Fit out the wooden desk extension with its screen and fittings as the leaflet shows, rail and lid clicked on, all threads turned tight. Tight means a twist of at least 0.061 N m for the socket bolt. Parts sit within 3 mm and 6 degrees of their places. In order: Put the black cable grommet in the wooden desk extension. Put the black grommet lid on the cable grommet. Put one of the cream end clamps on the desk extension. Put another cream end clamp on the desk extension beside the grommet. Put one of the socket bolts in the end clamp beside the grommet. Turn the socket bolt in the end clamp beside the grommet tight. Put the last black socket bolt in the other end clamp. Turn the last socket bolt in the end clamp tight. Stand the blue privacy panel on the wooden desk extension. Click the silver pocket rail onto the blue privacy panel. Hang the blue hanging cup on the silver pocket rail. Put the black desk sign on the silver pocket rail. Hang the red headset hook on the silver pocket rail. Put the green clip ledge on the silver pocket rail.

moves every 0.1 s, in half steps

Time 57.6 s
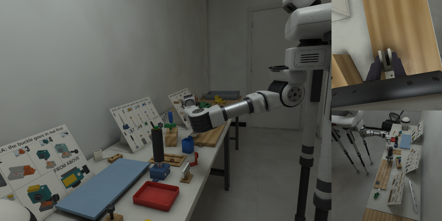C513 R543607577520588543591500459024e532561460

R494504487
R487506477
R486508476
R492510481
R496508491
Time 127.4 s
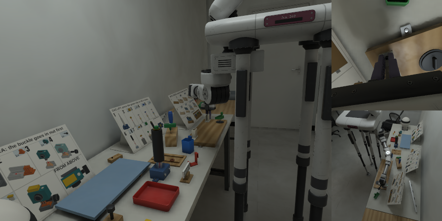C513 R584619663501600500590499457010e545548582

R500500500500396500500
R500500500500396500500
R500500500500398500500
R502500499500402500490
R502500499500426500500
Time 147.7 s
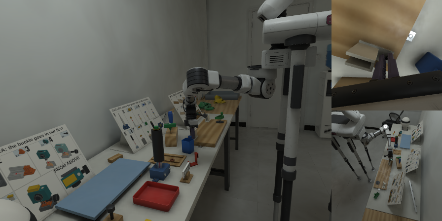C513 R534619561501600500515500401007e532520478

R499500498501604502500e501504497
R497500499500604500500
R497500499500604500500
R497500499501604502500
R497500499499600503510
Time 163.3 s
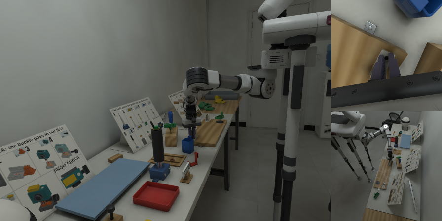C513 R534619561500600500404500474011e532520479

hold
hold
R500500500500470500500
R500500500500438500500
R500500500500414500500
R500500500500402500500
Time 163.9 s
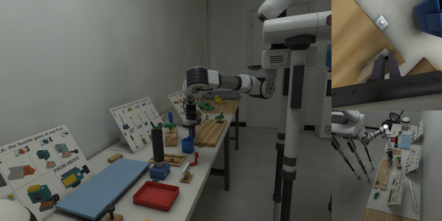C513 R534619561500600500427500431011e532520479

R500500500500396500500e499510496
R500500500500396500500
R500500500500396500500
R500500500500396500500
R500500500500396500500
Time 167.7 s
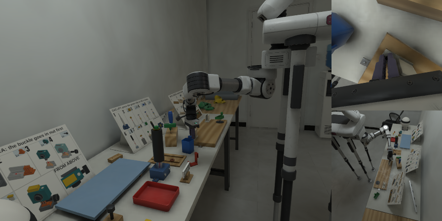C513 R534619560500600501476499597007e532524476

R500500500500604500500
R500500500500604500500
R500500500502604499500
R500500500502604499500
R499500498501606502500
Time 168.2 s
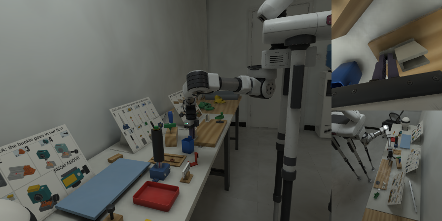C513 R534619561501600501559499581007e532523477

R499500498501606502500
R499500498500604500500
R499500498500604500500
R499500498500604500500
R499500498500604500500
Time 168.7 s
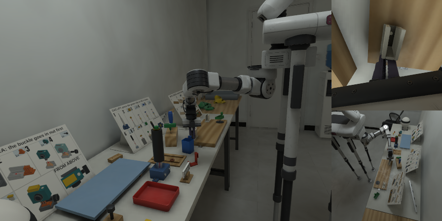C513 R534619561501600501599499486007e532522478

R499500498501604502500
R499500498501606502500
R499500498498606501500
R499500498498604501500
R497500499500604500500
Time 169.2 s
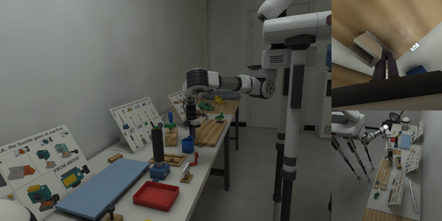C513 R534619561500600500544500410007e532521478

R497500499501604502500
R497500499501604502500
R497500499501604502500
R497500499500604500500
R497500499501604502500
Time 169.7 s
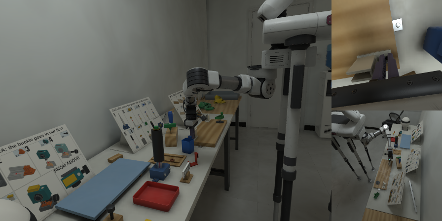C513 R534619560501600501450501413007e532520478

R497500499501606502500
R497500499499600503510
R497500499499574503504
R498500501500544500500
R498500501500520500500
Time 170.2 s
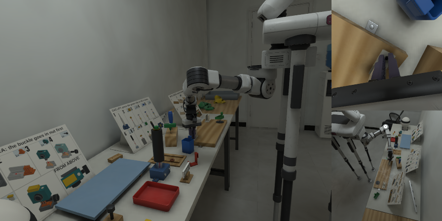C513 R534619560500600501404500471016e532520479

hold
hold
R500500500500500500500
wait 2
R502500499500470500500
R502500499500436500500
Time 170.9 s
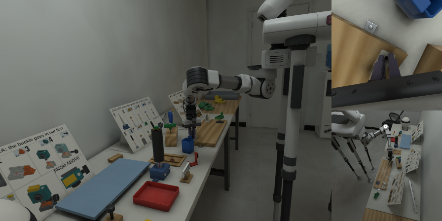C513 R534619560500600501406500466011e532520479

R500500500500414500500
R500500500500402500500
R500500500500396500500e499512496
R500500500499396498500
R498500501499396498500
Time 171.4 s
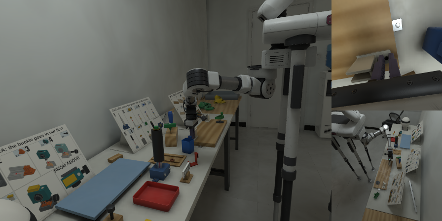C513 R534619560500600500468500405011e532521478

R498500501500396500500
R500500500500396500500
R500500500500396500500
R500500500500394500500
R500500500500394500500
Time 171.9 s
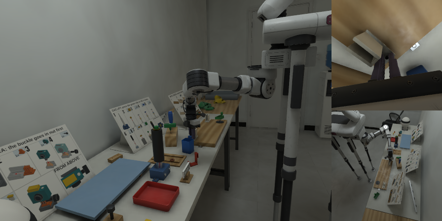C513 R534619560500600501561500421011e532522478

R500500500499396498500
R500500500499396498500
R500500500500396500500
R500500500500396500500
R500500500500394500500
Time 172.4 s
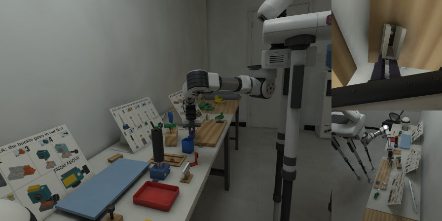C513 R534619561501600501600499506011e532523477

R500500500500394500500
R500500500500396500500
R500500500499396498500
R500500500499396498500
R500500500498396501500
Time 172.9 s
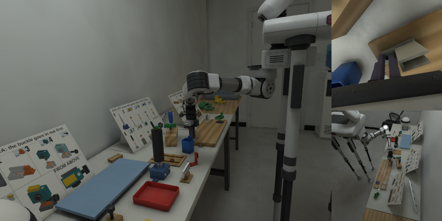C513 R534619561501600501551499586011e532524477

R500500500498396501500
R500500500500394500500
R500500500500394500500
R500500500500396500500
R500500500500396500500
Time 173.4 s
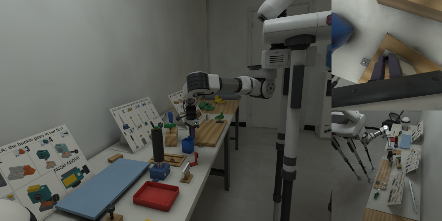C513 R534619560500600501457499590011e532525476

R500500500500400500489
R500500500500426500500
R500500500499456498500
R500500500499480498500
R500500500500494500500
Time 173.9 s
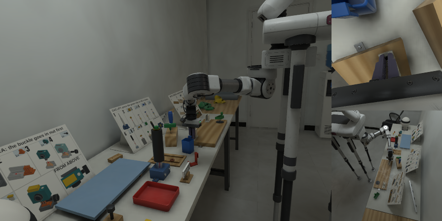C513 R534619560500600501414500552007e532526476

hold
hold
R498500501500500500500
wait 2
R498500501500530500500
R498500501501562502500
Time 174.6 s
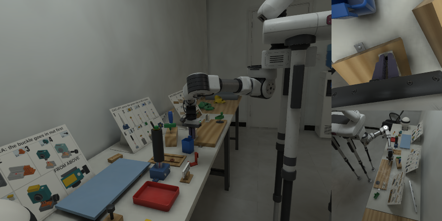C513 R534619560500600501419500558007e532525476

R500500500501586502500
R500500500500600500500
R500500500500604500500
R500500500500604500500
R500500500500604500500
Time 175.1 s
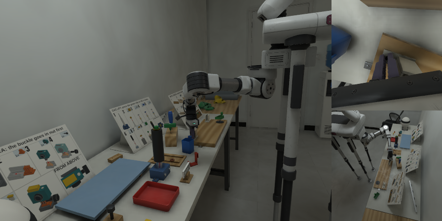C513 R534619561500600501494499600007e532524477

R500500500502604499500
R500500500502604499500
R500500500501604502500
R499500498501606502500
R499500498500606500500
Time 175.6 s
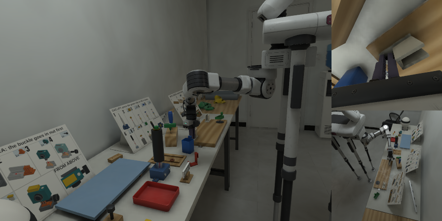C513 R534619561500600501573499568007e532523477

R499500498500604500500
R499500498500604500500
R499500498500604500500
R499500498501604502500
R499500498501604502500
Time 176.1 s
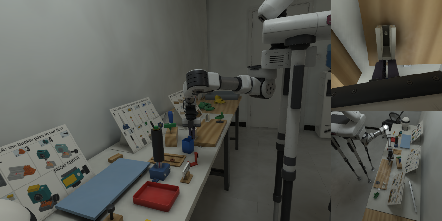C513 R534619561501600501595500468007e532522478

R499500498498604501500
R498500497498604501500
R498500497500604500500
R496500498501604502500
R497500499501604502500
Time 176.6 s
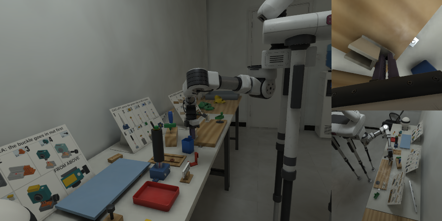C513 R534619561501600501527501404007e532521478

R497500499499606503500
R497500499499606503500
R497500499500604500500
R497500499500604500500
R497500499501604502500
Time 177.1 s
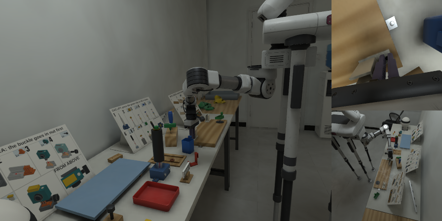C513 R534619560501600500435501424007e532520479

R497500499501600502510
R497500499501574502504
R498500501501544502500
R500500500500520500500
hold
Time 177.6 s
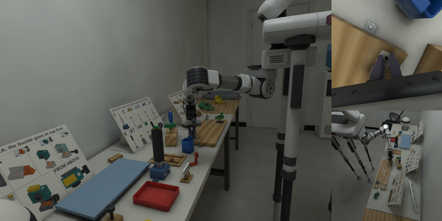C513 R534619560500600501404500473011e532520479

hold
hold
hold
R500500500500470500500
R500500500500438500500e500506500
R500500500498414501500
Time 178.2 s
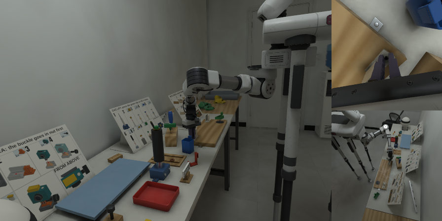C513 R534619560500600501416500445011e532520478

R500500500500402500500
R500500500500398500500
R500500500500396500500
R501500502500396500500
R500500500499396498500
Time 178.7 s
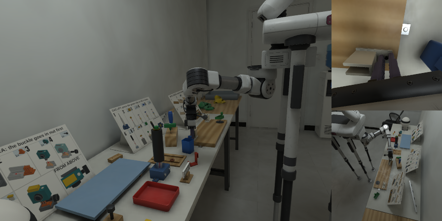C513 R534619560500600500497500400011e532520478

R500500500499394498500
R500500500500394500500
R500500500500396500500
R500500500500396500500
R500500500500396500500
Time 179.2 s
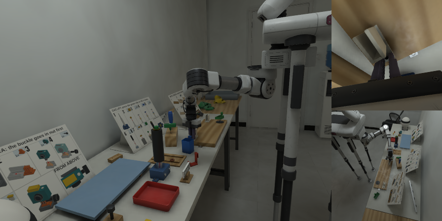C513 R534619560500600500575500434011e532521478

R500500500500396500500
R500500500500394500500e500510493
R500500500500394500500
R500500500500396500500
R500500500499396498500
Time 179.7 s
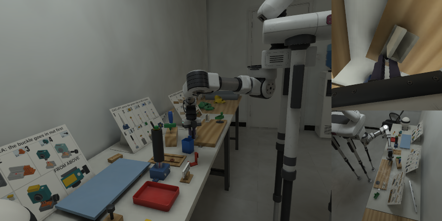C513 R534619560500600501594500535011e532523477

R500500500499396498500
R500500500500396500500
R500500500500394500500
R500500500500394500500
R500500500498396501500
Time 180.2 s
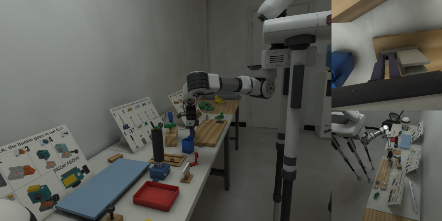C513 R534619560500600501523499597011e532524476

R500500500500396500500
R500500500500396500500
R500500500499396498500
R501500502499396498500
R500500500500400500489
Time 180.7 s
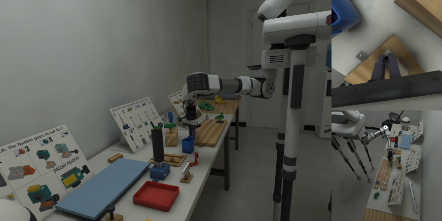C513 R534619560500600501433499574011e532525476

R500500500500426500500
R500500500500454500500
R500500500500478500500
hold
hold
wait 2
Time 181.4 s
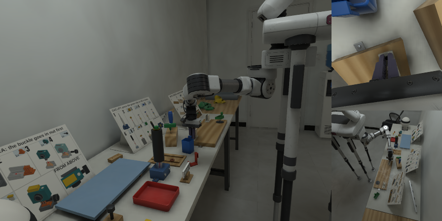C513 R534619560500600501414499551007e532526476

R500500500500530500500
R500500500500564500500
R500500500500586500500
R500500500500598500500
R500500500501604502500
